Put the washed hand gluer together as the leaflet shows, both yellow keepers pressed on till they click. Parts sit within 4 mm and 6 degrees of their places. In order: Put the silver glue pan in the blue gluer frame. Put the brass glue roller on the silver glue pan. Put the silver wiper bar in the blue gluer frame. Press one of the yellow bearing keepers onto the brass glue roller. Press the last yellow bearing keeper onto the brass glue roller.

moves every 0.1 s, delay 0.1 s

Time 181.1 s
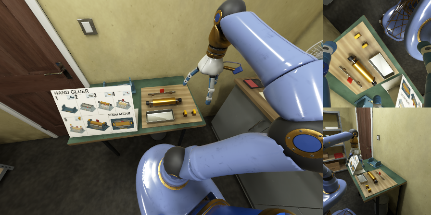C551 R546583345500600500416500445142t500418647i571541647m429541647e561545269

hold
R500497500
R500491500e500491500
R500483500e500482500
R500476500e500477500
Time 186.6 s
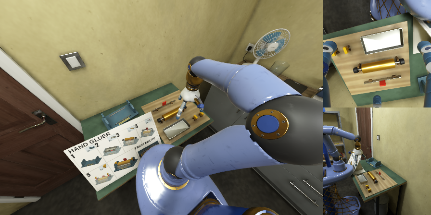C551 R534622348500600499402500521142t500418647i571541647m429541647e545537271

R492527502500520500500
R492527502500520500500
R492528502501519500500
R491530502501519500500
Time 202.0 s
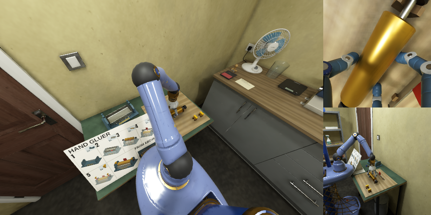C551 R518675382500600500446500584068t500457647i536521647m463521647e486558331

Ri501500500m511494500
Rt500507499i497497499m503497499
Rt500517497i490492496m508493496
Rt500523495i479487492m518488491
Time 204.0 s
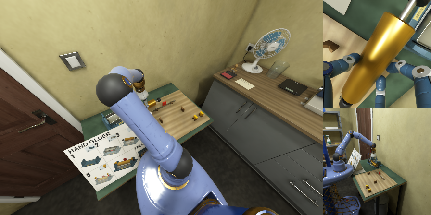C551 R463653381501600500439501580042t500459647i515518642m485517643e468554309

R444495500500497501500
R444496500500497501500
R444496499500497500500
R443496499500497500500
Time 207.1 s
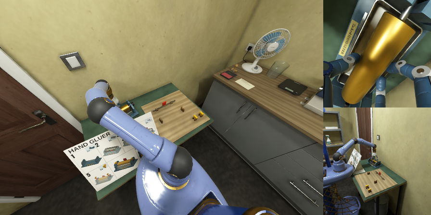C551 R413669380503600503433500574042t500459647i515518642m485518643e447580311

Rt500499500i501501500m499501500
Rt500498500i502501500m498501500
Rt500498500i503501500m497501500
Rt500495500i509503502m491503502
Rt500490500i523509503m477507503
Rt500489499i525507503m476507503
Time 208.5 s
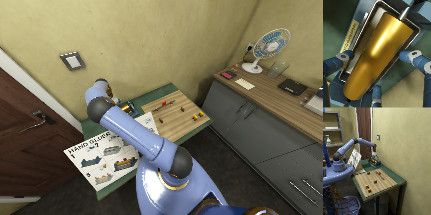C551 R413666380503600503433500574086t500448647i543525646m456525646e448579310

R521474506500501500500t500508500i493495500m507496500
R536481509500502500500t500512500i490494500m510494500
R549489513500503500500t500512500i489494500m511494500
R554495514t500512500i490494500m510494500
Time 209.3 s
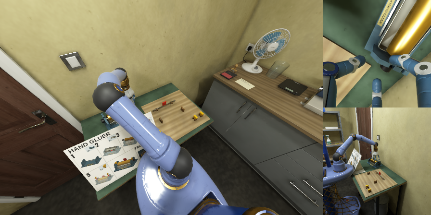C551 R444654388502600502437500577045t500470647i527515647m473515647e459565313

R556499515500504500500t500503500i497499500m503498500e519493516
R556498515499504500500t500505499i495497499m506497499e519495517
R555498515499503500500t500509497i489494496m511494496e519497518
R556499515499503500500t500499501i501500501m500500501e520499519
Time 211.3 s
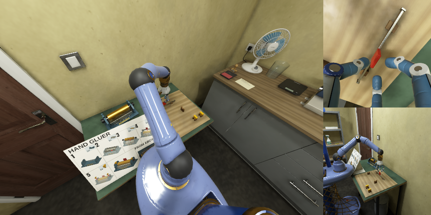C551 R503664406500600500446500584033t500476647i521512646m479512646e481566336

R501520499
R500516499
R500509500
R500503500
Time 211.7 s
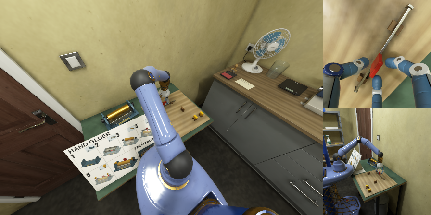C551 R504671405500600500446500584033t500476647i521512646m479512646e481569338

hold
Rt500503500i498499500m502499500
R500500500t500505500i496498500m504498500
Rt500506500
Rt500505500i496497500m504498500
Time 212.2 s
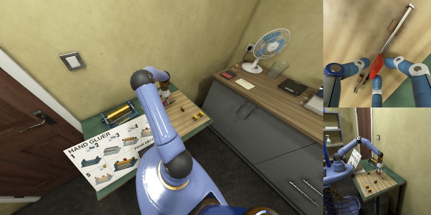C551 R504672405500600500446500584029t500478647i520512646m480512647e481570339

Rt500505500i496497500m504498500
Rt500505500i496497500m504497500
Rt500505500i496498500m504497500
Rt500505500i496498500m504497500
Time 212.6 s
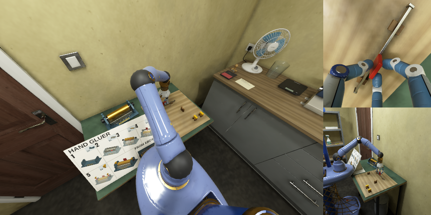C551 R504672405500600500446500584018t500485647i515509647m485509647e481570339

Rt500501500i498499500m505497500
Ri501500500m505497500
Rt500500499m505496499
Rm506496499
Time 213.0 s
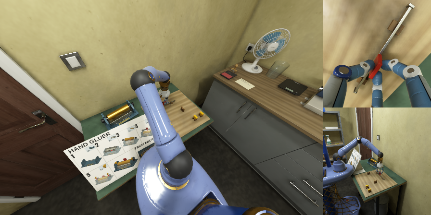C551 R504672405500600500446500584013t500486648i513508647m488508647e481570339

Rm506496499
Rm506496499
Rt500506497i494496497m507495496
Rt500517491i481489488m518487485
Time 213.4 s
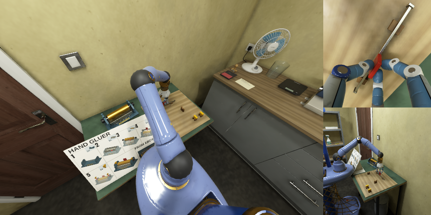C551 R504672405500600500446500584011t500485647i514508647m493506648e481570339

Rt500525485i471483478m527482474
Rt500528482i473484477m527480472
R500498500i474484478m527481474e497500499
R500492500t500526483e497498497
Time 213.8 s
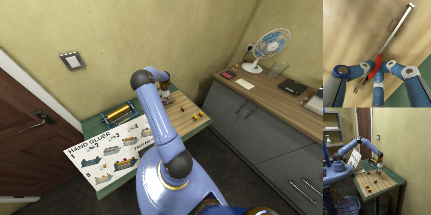C551 R504672405500600500446500584003t500487646i508505644m497505645e481570339

R499485500e499494494
R498472500e501487490
R494460499e500483485
R484455497m526481474e496481481
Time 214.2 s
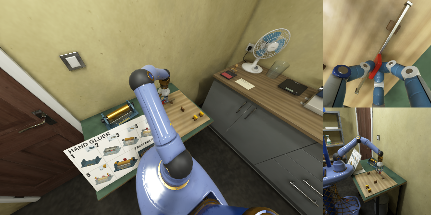C551 R503666405500600500446500584002t500488646i508505644m498506645e481567336

R472457494500499500500e492483478
R462466492500498500500e488487478
R454475490500498500500
R449483489500497500500
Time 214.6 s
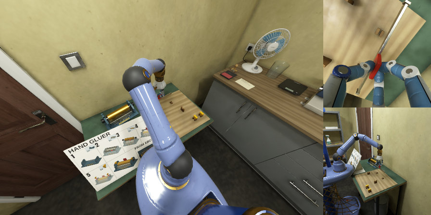C551 R493648403500600501445499583002t500488646i508505644m498506645e478560327

R447490489499497500500
R447494488499497500500
R447497488500497501500e481504487
R447498488500497501500
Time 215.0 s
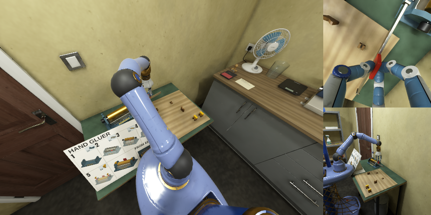C551 R471643398501600500441500581002t500488646i508505644m498506645e471559320

R447499488500497500500
R447499489500497500500
R447498488500497501500
R447498488500497501500
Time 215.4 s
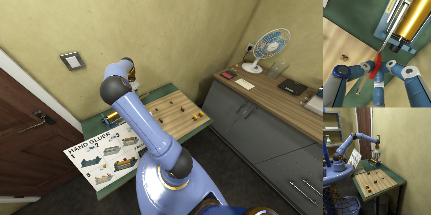C551 R449643393501600501438500579002t500488646i508505644m498506645e464562315

R447498489500497501500e483516496
R447499488500497500500
R448501488500497500500
R454505489500498501500
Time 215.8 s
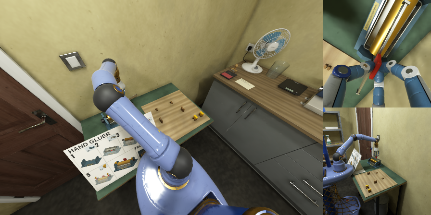C551 R426642387501600501435500576002t500488646i508505644m498506645e457568313

R463510492
R478512496
R491512498
R499508500
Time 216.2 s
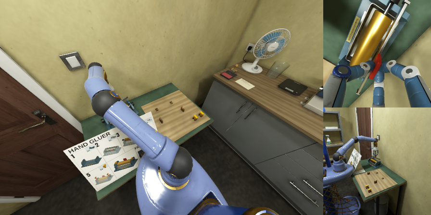C551 R411646384501600501433500575002t500488646i508505644m498506645e452575314

R500502500
hold
hold
R501499500
R501500500500502500500
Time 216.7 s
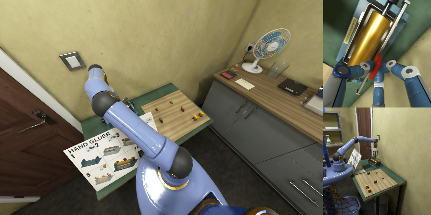C551 R410648384500600501433499575002t500488646i508505644m498506645e452576314

R501500500500503500500
R501500500500504500500
R501500500500504500500
R501501500500503500500
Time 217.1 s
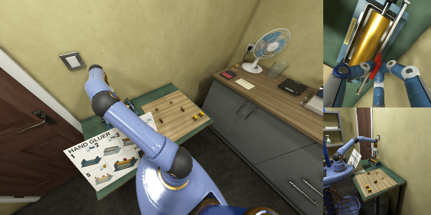C551 R410648384500600501436500577002t500488646i508505644m498506645e452576314

R501505500500502500500
R501509500
R500514500
R500517500
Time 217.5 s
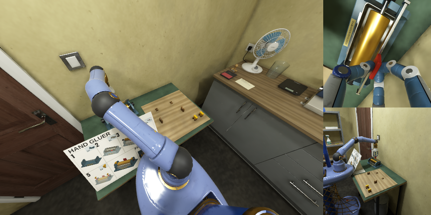C551 R410651384500600501439500579002t500488646i508505644m498506645e451577314

R501517500
R501514500e495507498
R501511499
R500508499
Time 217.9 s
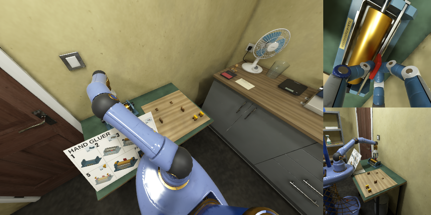C551 R410658384500600500439500579002t500488646i508505644m498506645e450579314

hold
R501501500
hold
hold
R500499500
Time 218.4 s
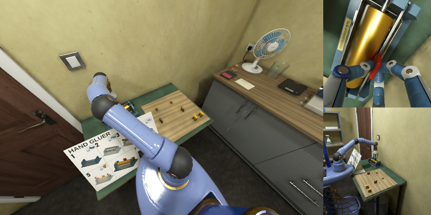C551 R410660384500600501439499579003t500488646i508505644m498506645e449580314

hold
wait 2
Rt500516491i483490488m517487486
Rt500503499i497498499m503498498
Rt500499500i501500500m499500500
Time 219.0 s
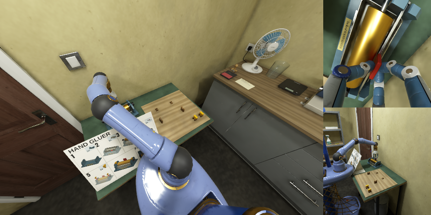C551 R410660384500600501439500579003t500488646i508505644m498506645e449581314

R500500500t500499500i502501500m498501500
Rt500498499i502501499m498500499
Rt500498499i502501499m497501499
Rt500493500i507503501m489504501
Rt500493500i507503502m485505501
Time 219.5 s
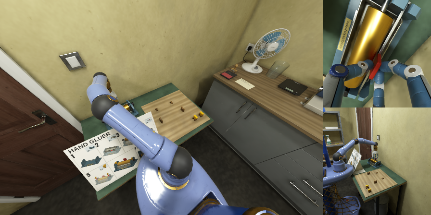C551 R410660384500600501439500579010t500484646i511507644m494508645e449581314

Rt500496500m487503501
Rt500499500i503502502m494501501
R501497500i502501501
R501491500
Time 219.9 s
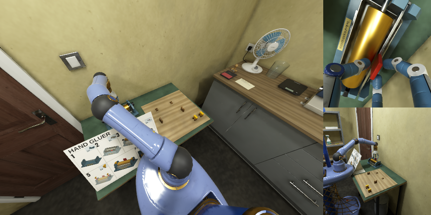C551 R410660384500600500439500579027t500478646i517510646m481511646e449581314

R501484500
R504477499
R513476498t500496500i503502500m497501500
R529481497
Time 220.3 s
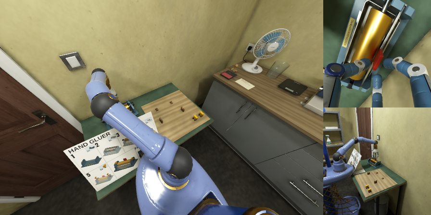C551 R412652384500600501439499579027t500479646i518511646m482511646e450578314

R544490496
R553498495500501499500i502501500
R555502495e514476489
R556504495500501499500e514479492
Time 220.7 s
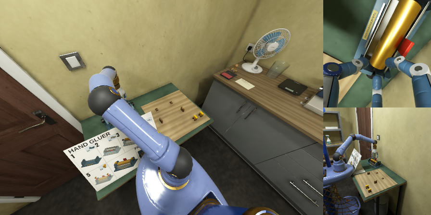C551 R430650382499600501439499580034t500475646i521513646m479512647e456566309

R558505495e517481495
R558505495499501499500e518482498
R558505495e519484500
R557505495500501499500e519485502
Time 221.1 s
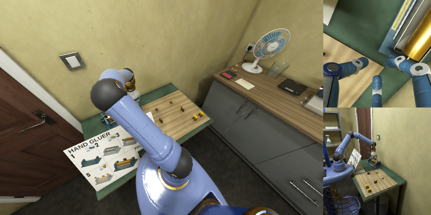C551 R454652380499600500440499580034t500475646i522513646m479512647e463557307

R557505494500501499500e519487503
R557504494499502499500
R557505495
R556505495
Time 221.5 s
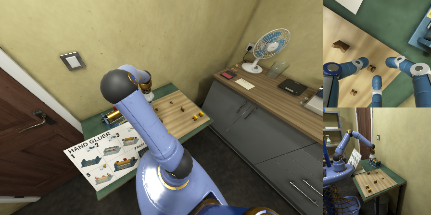C551 R478654378499600500442499581034t500475646i522513646m479512647e472551308

R557505494500501499500
R557505494e518496510
R557505495
R556505495500501499500
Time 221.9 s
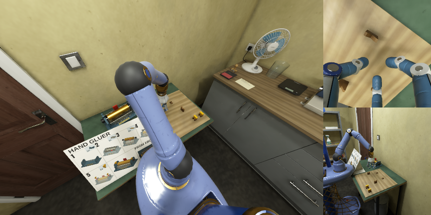C551 R502657376499600500442499582034t500475646i522513646m479512647e481548312

R556505495499502499500
R556505495
R556505495e522503518
R556505494500501500500e522504519
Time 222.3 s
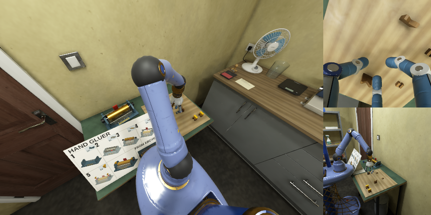C551 R526659374500600499444500583034t500475646i522513646m479512647e491547319

R556505494e524506519
R557505495e527508519
R555506495500501499500e528509519
R552508495e528510519
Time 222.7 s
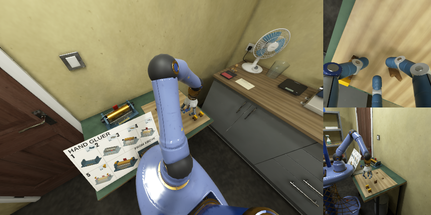C551 R550661372499600499445500583034t500475646i522513646m479512647e501550327

R543510495e524511517
R528511497
R514509499
R505506499
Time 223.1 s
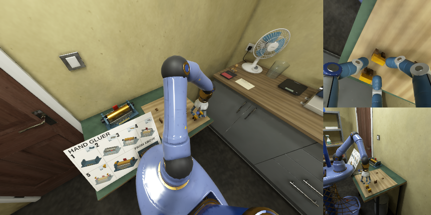C551 R565665371500600499445500584034t500475646i522513646m479512647e511554335

hold
hold
hold
R499503500
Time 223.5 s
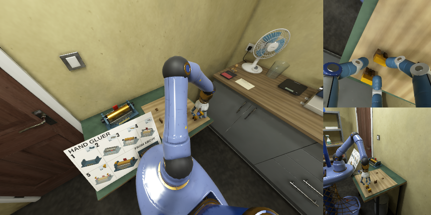C551 R566667371500600500445500584034t500475646i522513646m479512647e513555336

R498507499
R498512498
R499514499
R500513500
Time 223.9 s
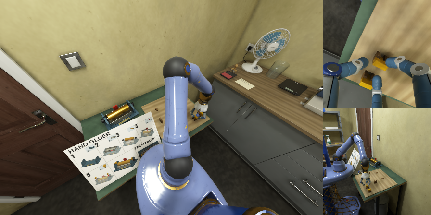C551 R566670370500600500445500584034t500475646i522513646m479512647e513556337

R500509500
R500505499
hold
R500500500
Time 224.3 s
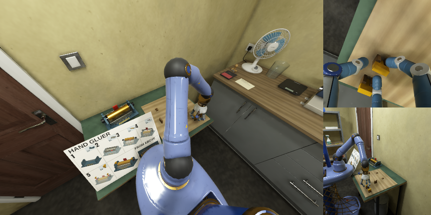C551 R566674370500600500445500584034t500475646i522513646m479512647e514558338

Rt500502500i498499500m502499500
Rt500504500i496498500m504498500
R500500500500501500500
Rt500504500i496498500m504498500
Rt500504500i496497500m504497500
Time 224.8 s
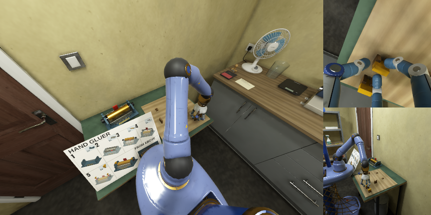C551 R566674370500600500446500584027t500478646i519511646m482511647e514558338

Rt500504500m504497500
Rt500504500i496497500m504497500
Rt500504500i496498500m505498500
Rt500504500i496498500m505498500
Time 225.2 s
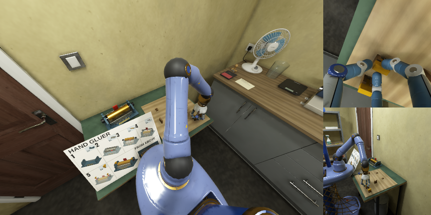C551 R566674370500600500446500584017t500483646i515508647m486508647e514558338

Rt500504501i499500500m501500500
Rt500504500i500500499
Rt500500499i497499499m504498499
Rt500509495i484491492m517491491
Rt500518489i473485482m528484480
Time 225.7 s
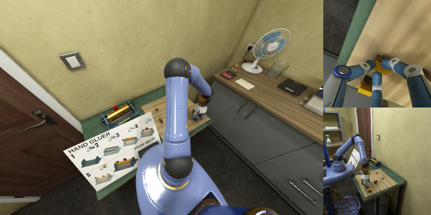C551 R566674370500600500446500584014t500487647i515508647m487508647e514558338

R500498500t500525484i467482473m534481471
R500492500m533483472
R499484501t500521486i469485476m532484473
R496472502i470488476m531487475
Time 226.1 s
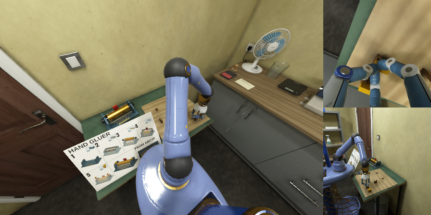C551 R566672370500600500446500584002t500495642i511501645m490501645e514557338

R490461502
R476460505500499500500e478481475
R462465508e473484475
R451475510500498500500e472487476
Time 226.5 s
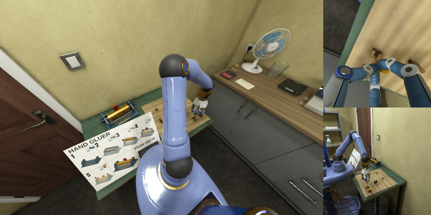C551 R561658371500600500446500584002t500495642i511502645m490501645e508550330

R446484510
R444491511500498501500
R442494512500498501500
R443496511499498500500
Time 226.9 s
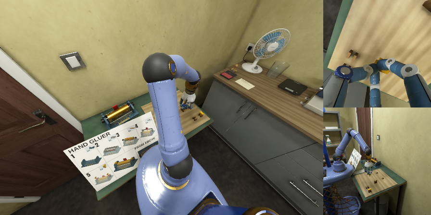C551 R539650375500600501444500583002t500495642i511502645m490501645e497546320

R443497511499497500500
R443498511500497501500e477504491
R443497511e477505492
R443497511500498501500e478506493
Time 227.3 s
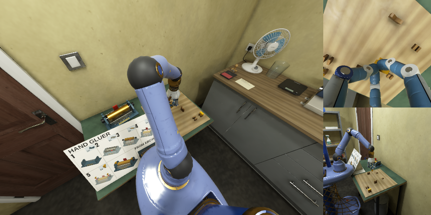C551 R515649380501600500441501580002t500495642i511502645m490501645e487546315

R444497511500497501500e480507495
R444497510500497501500e480508496
R443497510500497501500
R443498511
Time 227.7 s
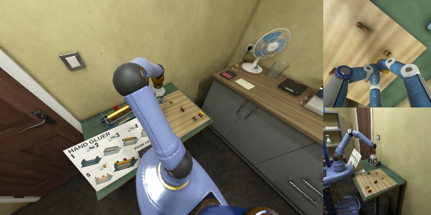C551 R491647384500600500438501578002t500495642i511502645m490501645e478549313

R443497512500498501500
R443497511501497501500
R443497511
R444498511500498501500e479521505
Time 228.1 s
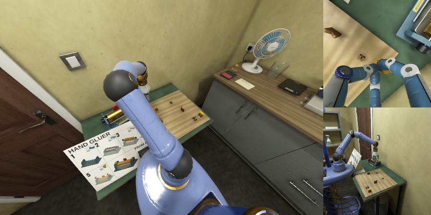C551 R466646388500600500435500576002t500495642i511502645m490501645e470555313

R444499511
R449504510500498501500
R458509508
R474513505
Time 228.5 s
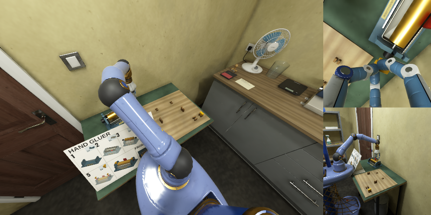C551 R443646392501600499433501575002t500495642i511502645m490501645e462565316

R489514502
R499508501
R501502501
hold
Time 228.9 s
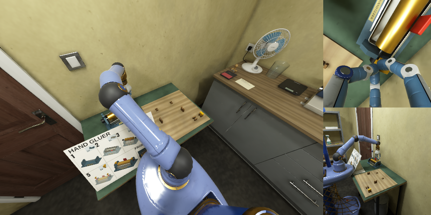C551 R436651394500600500433500574002t500495642i511502645m490501645e459570319

hold
R501500500501500501500
R502501499502500502500
R502502499502500502500
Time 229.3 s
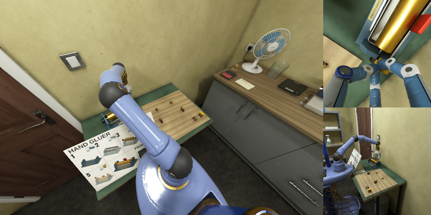C551 R436651394499600501433499574002t500495642i511502645m490501645e459569318

R502503499502499501500
R501507499
R500511499
R500511500
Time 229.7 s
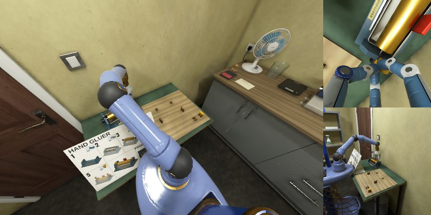C551 R437653393497600503432496574002t500495642i511502645m490501645e459568317

R501509501
R501508500
R500508500
R500507500
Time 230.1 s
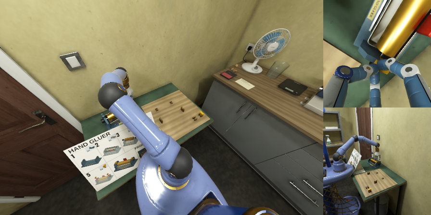C551 R437657394497600503432496574002t500495642i511502645m490501645e458569318

R500506500
R500507500
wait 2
R500504500
R500502500t500515489i470487476m530487475
